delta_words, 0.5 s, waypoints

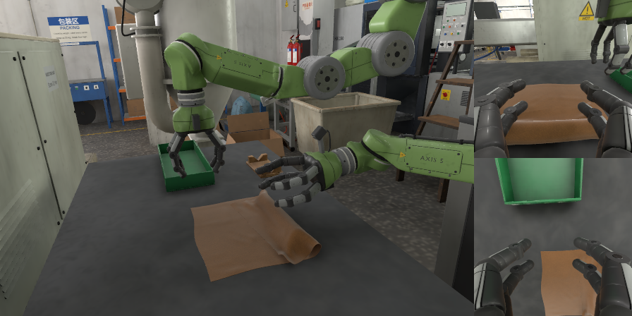R -106 272 726, 0 100 0, 97 0 26, 61, tips 18 -39 147, 18 38 147, -18 38 147, -18 -39 147. L 54 278 614, -95 17 -25, -25 5 97, 79, tips 18 48 147, 18 -48 147, -18 -48 146, -18 48 146. Base. Camera 358, -2 33 94, 100 5 0

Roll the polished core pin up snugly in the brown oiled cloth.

R open 1t500500500i500500500m500500500r500501500 L right 2 down 14 tipaway 0 open 1t500501500i500500500m500499500r500500500 B500500500
